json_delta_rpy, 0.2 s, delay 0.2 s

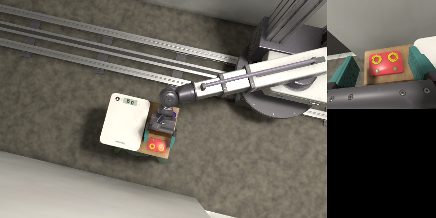R 465 -507 471, 90 -1 -43, -1 -100 0, 94. Base. Camera 524 -472 1665, -16 -4 -99, -22 97 0

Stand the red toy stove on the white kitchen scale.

{"arm": {"position": {"x": 0.6, "y": 0.1, "z": -0.1}}}
